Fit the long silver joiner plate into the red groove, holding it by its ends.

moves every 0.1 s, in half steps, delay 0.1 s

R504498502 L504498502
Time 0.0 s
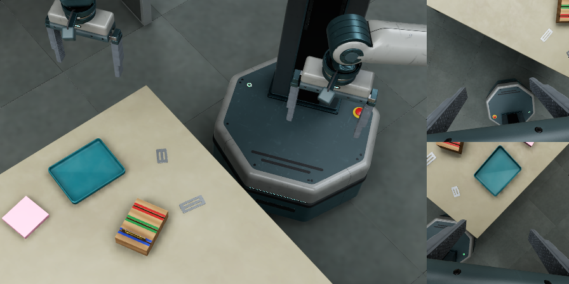C558 R441823500500600500404500528128e440726580 L567804451500600500404500528128e650748461

R503500500 L503502500
R503510500e500514493 L503512500e497516500
R501524502e500530493 L503526500e497532500
R501542502e500546493 L502542503e497548500
R501556502e500556493 L501556502e498558497
R504562502e499558491 L501564502e498562497
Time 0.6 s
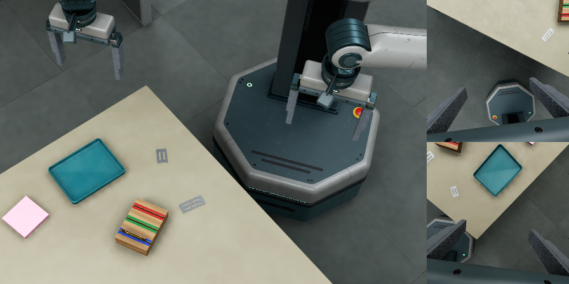C558 R441826500500600500404500528128e440729580 L567808451500600500404500528128e650752461

R504556502e500556493 L503558500e499558498
R504556502e500556493 L504556502e499558498
R502550503e501554494 L504550502e497556500
R502550503e500556493 L502552503e497558500
R501550502e500556493 L501552502e497556500
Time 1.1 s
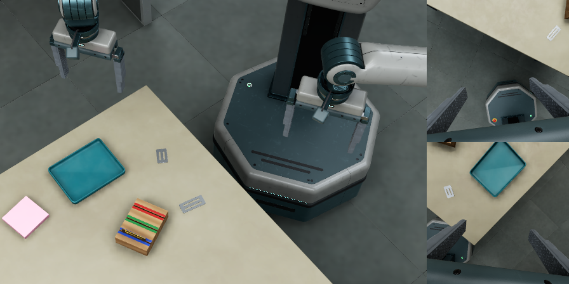C558 R441839500500600500404500528128e440740580 L567821451500600500404500528128e650764461

R501552502e500556493 L501552502e497556500
R503552500e501554492 L503552500e497556500
R503552500e501554492 L504552502e497556500
R503550500e501554494 L504550502e497556500
R502548503e501556494 L504550502e497556500
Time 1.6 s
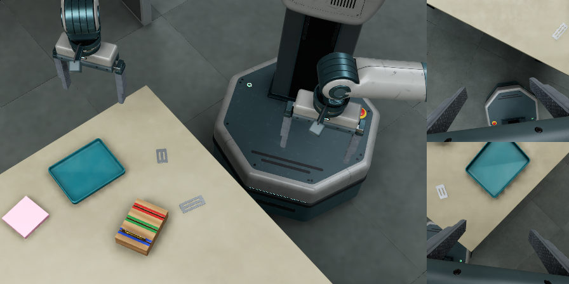C558 R441850500500600500404500528128e440751580 L567832451500600500404500528128e650775461

R501548502e501556494 L501548502e497556500
R501542502e502554496 L501542502e496552501
R503530500e502542496 L501530502e496542501
hold
L504506502
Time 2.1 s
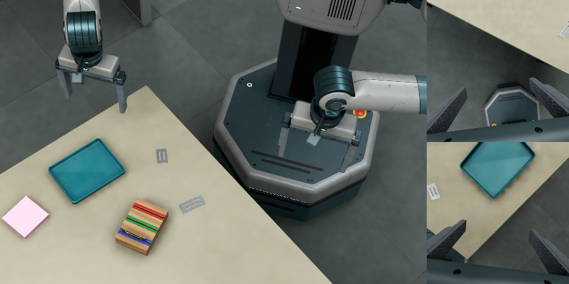C558 R441860500500600500404500528128e440762580 L567841451500600501404500528128e650785461

L504502502
hold
hold
hold
R521494485493496497460
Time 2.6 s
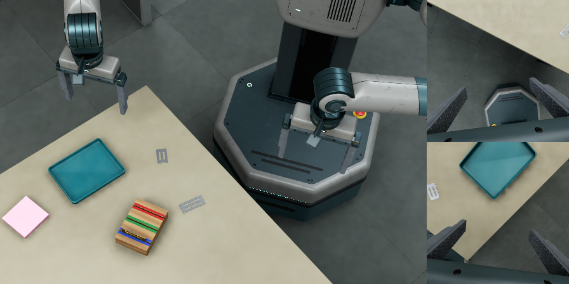C558 R441860500500600500404500528128e440763580 L567842451500600500404500528128e650786461

R544488466486490495460
R571484441477482489460
R589480426472478488484
R598480417466474487500
R601480415463474487500
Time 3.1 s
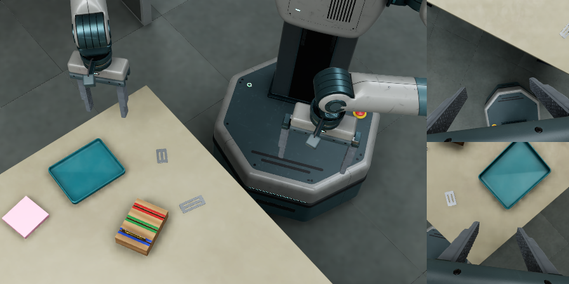C558 R450858492505599491402507520076e440763579 L567842451500600500404500528128e650786461

R598484417462474488500
R596486418462474488500
R593490423460474489500
R589492426460476489500
R587494430459476490500
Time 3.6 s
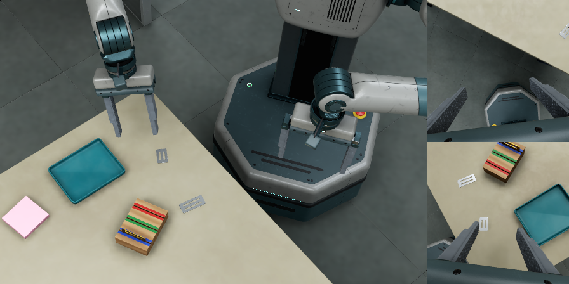C558 R469856475516593468401517499076e439766575 L567842451500600500404500528128e650786461

R584496432458476493500
R581502434456476494500
R578504437458478496500
R573508440458480496500
R569510445456480497500
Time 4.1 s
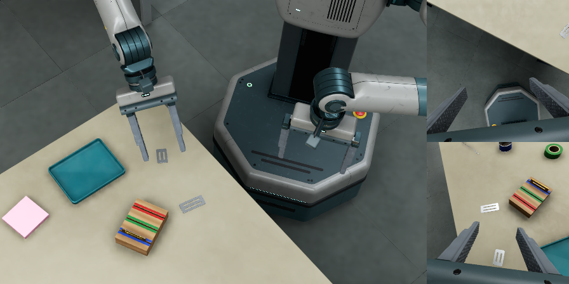C558 R486856460527581447404518478076e439770570 L567842451500600500404500528128e650786461

R558512453460484499500e514502455
R556512465466484497500e502524462
R552512473472484498500e478566476
R550516474472486498500e455616488
R545518470466488500500e446648494
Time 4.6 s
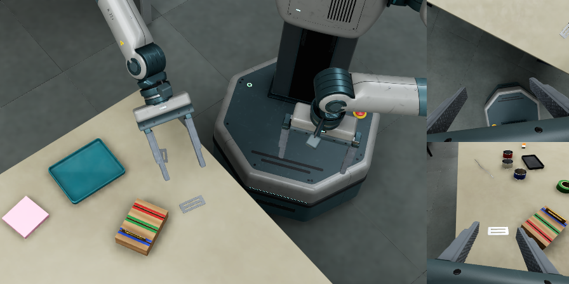C558 R497859451535565432408511463076e439773563 L567842451500600500404500528128e650786461

R535516467464490501500e457640492
R525512470468494501500e478594486
R522508479476494500500e494548482
R520506490483494500500e501518484
Re502510489
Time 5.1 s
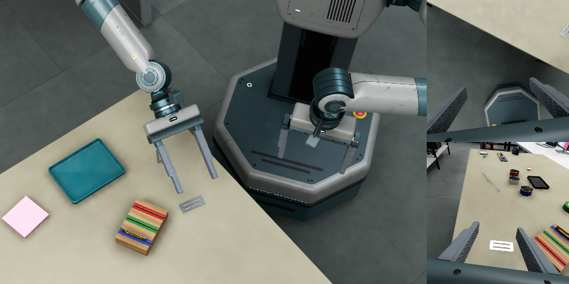C558 R504862445540550423411502455076e433795561 L566842451500600500404500528128e650786461

hold
L501498502
hold
hold
R493510497e505502489
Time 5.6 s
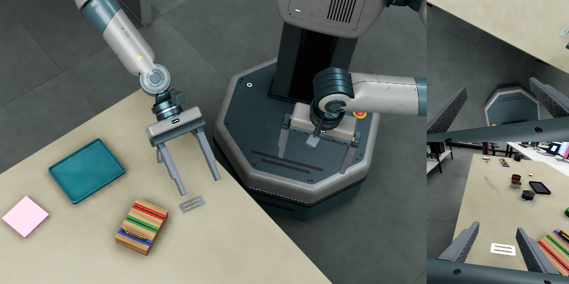C558 R506863444541547422412500453076e433796560 L567842451500600500404500528128e650786461

R484524494e505500486
R477540492e509500479
R476550490501502502500e510496476
R480550492e513498471
R486544495e513496471
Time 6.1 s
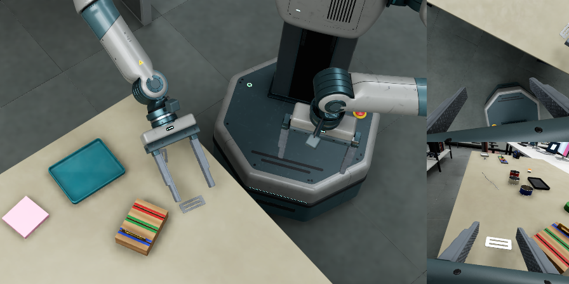C558 R502870443541547422411500454076e433796558 L567842451500600500404500528128e650786461

R494534499e515496469
R498526501e513498473
R501520502e511500477
R502516503500500500500e510498480
R503510500
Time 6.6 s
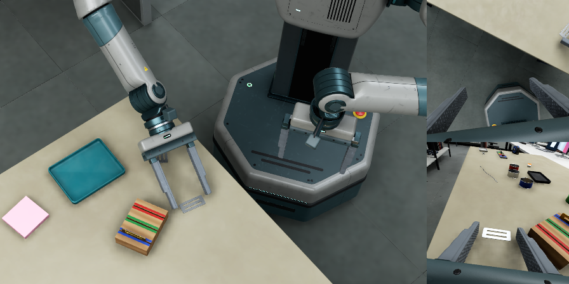C558 R500876442540547422411500454076e436795553 L567842451500600500404500528128e650786461

hold
R503500500500500500469
hold
hold
hold
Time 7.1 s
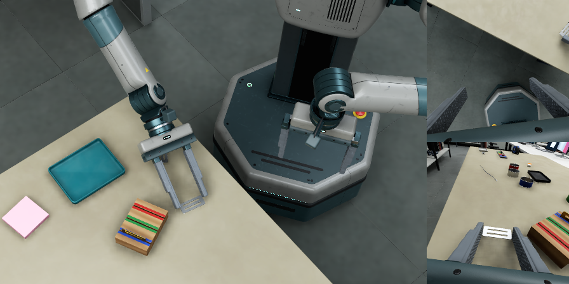C558 R500877442541547422411500454059e436794552 L567842451500600500404500528128e650786461

hold
R502498503
R502494503
R502488503
R504480502
R503472500
R503468500
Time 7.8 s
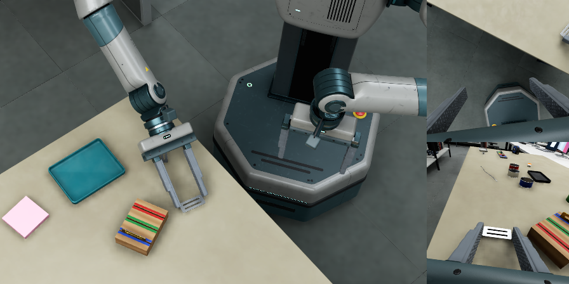C558 R500876442540547422411500454059e436793553 L567842451500600501404500528128e650786461

R503474500
hold
hold
hold
hold
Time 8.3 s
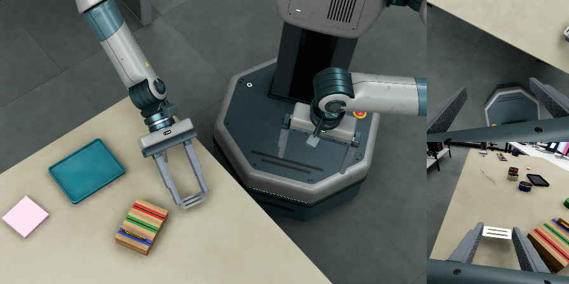C558 R501872442541547422411500454059e437790553 L567842451500600500404500528128e650786461

hold
hold
R502496503
R504494502
hold
R504496502
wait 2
R501488502497498510500
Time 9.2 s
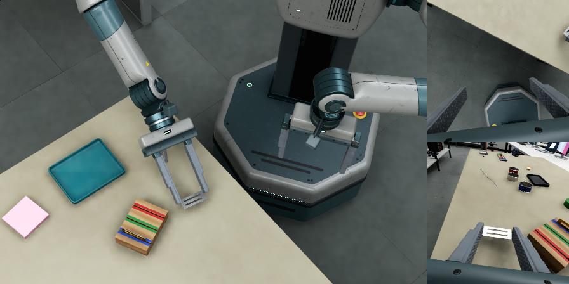C558 R501872442540547422411500454059e437789554 L567842451500600500404500528128e650786461

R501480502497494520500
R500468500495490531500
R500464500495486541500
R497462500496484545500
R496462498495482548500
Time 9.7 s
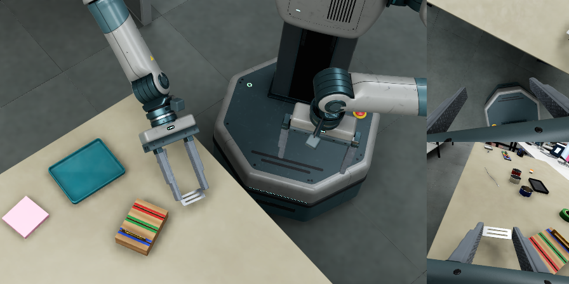C558 R501867442537551422416484449059e442780551 L567842451500600500404500528128e650786461

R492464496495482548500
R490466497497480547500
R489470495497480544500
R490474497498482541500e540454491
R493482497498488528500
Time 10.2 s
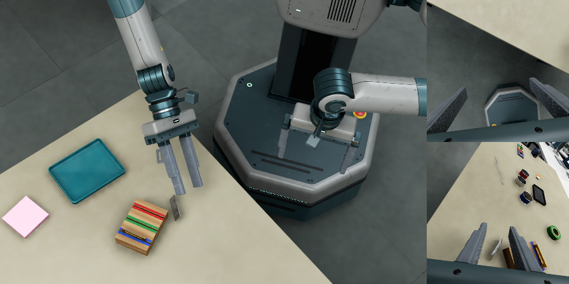C558 R499861441530560425433457439045e454761548 L567842451500600501404500528128e650786461

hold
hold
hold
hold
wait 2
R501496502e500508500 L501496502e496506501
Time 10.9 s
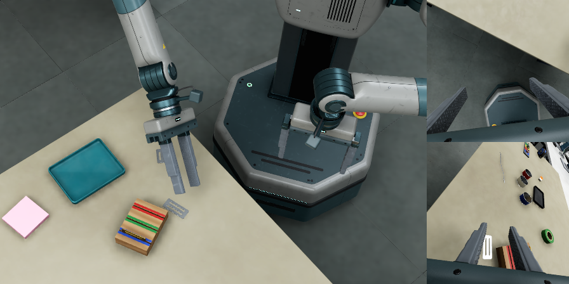C558 R498860441527562426440451437045e457758547 L567842451500600500404500528128e650786461

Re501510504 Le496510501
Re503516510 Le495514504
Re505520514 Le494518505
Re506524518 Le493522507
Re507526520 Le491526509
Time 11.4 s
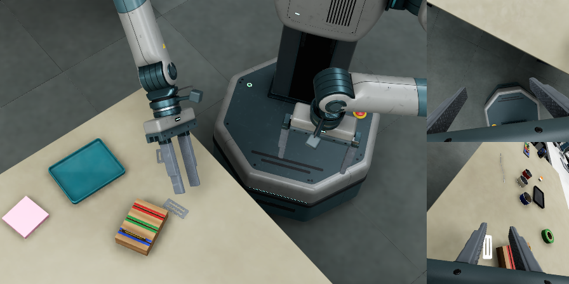C558 R498860441527562426440451437045e458759549 L567842451500600500404500528128e650788462

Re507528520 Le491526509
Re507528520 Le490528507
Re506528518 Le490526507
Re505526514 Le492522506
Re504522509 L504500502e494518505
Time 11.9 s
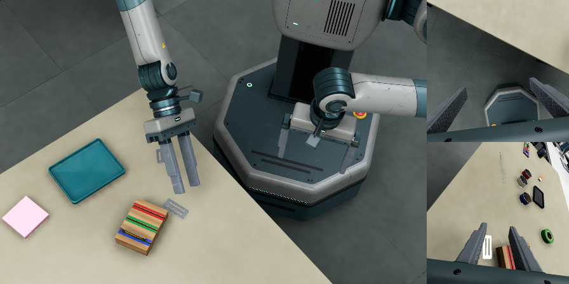C558 R498859441527562426440451437045e459764554 L566842451500600501404500528128e649792464

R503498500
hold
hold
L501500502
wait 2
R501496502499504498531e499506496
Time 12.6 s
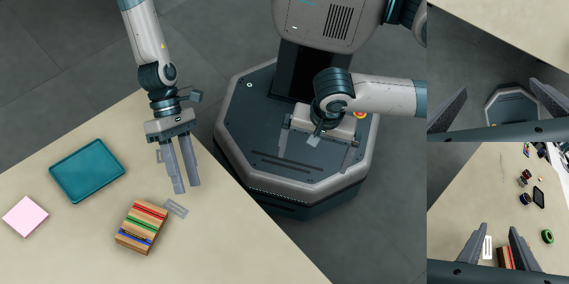C558 R498859441527562426440451437045e460766556 L567842451500600500404500528128e648794464

R500494500500510497500e499506498
R500494500502512496500
R500492500502516496500e502502496
R499490498504526492500e502500496
R496486498503536488500
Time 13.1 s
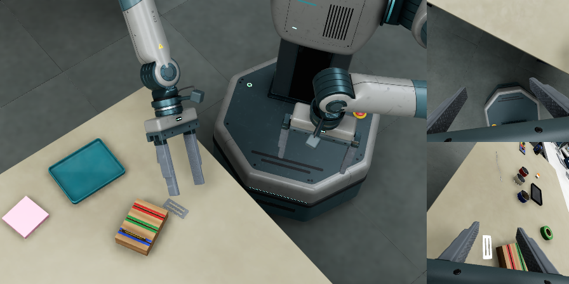C558 R498859440524562425435452440076e460766556 L567842451500600500404500528128e648794464

R494486499502544486500e493510493
R494484499501548484500e481522491
R494486499500548483500e469540488
R492486499498548484500e462552485
R492486499496548484500e460562479
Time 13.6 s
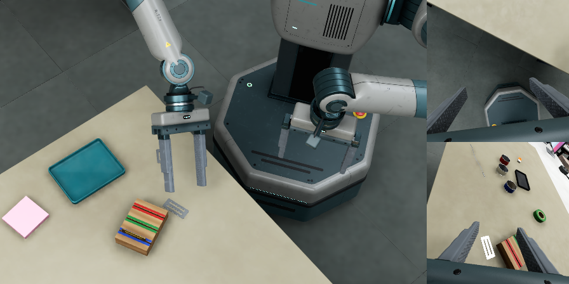C558 R497856440507561421417460462076e457769556 L567842451500600500404500528128e648794464

R492484499496548484500e467560475
R493484500493546483500e482548468
R493486500490546483500
R493486500488546484500
R493486500487546482500
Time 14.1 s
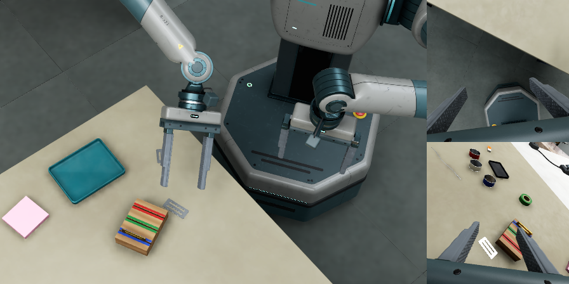C558 R495854439488559420405471493076e452778552 L567842451500600500404500528128e648794464

R493486500486546483500
R493488500486546483500
R494488502484544484500
R494488502481544484500e521520450
R494490502479544485500e509544447
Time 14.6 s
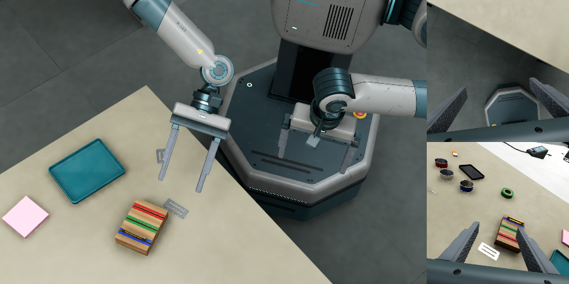C558 R493851439469554422405483526076e457779544 L567842451500600500404500528128e648794464

R492490503479542485500e499564447
R494492502481536487500e495566452
R495494504484528492500e494558460
R497494502489516495500
hold
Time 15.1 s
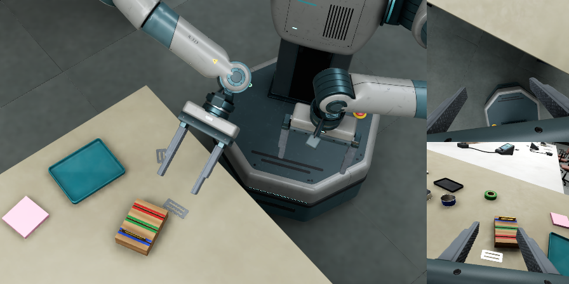C558 R491850439453548426415498552076e457789535 L567842451500600500404500528128e648794464

hold
R501498502
hold
hold
R501504502 L501504502
R501516502e500522497 L501516502e497522500
